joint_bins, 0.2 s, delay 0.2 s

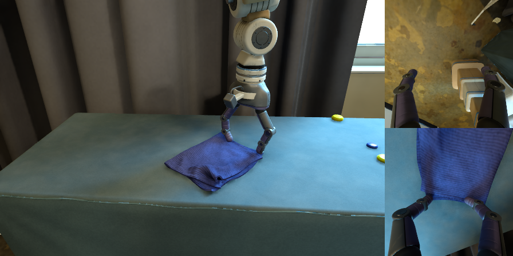R joints 38 79 -63 52 -63 8 53, 232 -687 17, 3 1 -100, 98 17 3, 64, tips 0 -41 146, 0 40 146. L joints 85 -6 -10 12 60 -100 37, 559 279 223, 0 0 -100, 0 -100 0, 126, tips 0 75 146, 0 -74 147. Torso joints 509. Camera -123 -257 320, 71 -56 -44, -63 -78 -3

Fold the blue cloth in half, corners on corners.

132 125 127 123 126 127 125 193 128 126 128 128 129 128 128 128 128 128 128 128 128 255 128 128 128 128 128 128 128
